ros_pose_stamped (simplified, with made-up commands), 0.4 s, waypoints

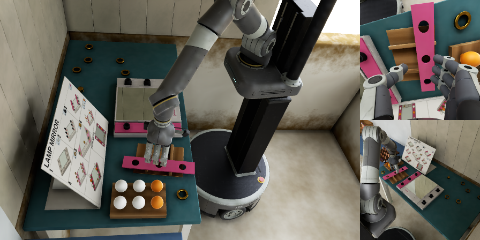R 541 336 925, 0 0 -100, 40 92 0, 60, tips 0 -43 176, 30 40 178, 0 41 178, -30 41 178. Base. Camera 731 1059 1923, -23 -64 -73, -97 22 11
pose: {position: {x: 0.5407, y: 0.3360, z: 0.9251}, orientation: {x: -0.205, y: -0.979, z: 0.000, w: 0.001}}
gripper: {position: 0.0605}
thumb: {thumb_x: 0.0000, thumb_y: -0.0430, thumb_z: 0.1758}
index: {index_x: 0.0303, index_y: 0.0404, index_z: 0.1780}
middle: {middle_x: 0.0000, middle_y: 0.0408, middle_z: 0.1782}
ring: {ring_x: -0.0303, ring_y: 0.0407, ring_z: 0.1781}
base: {forward: 0.0000, left: 0.0000, turn_left: 0.000}

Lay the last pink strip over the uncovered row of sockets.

pose: {position: {x: 0.5397, y: 0.3570, z: 0.9085}, orientation: {x: -0.127, y: -0.992, z: -0.001, w: -0.001}}
thumb: {thumb_x: 0.0000, thumb_y: -0.0431, thumb_z: 0.1757}
index: {index_x: 0.0303, index_y: 0.0408, index_z: 0.1780}
middle: {middle_x: 0.0000, middle_y: 0.0407, middle_z: 0.1783}
ring: {ring_x: -0.0303, ring_y: 0.0403, ring_z: 0.1780}
base: {forward: 0.0001, left: 0.0000, turn_left: 0.000}
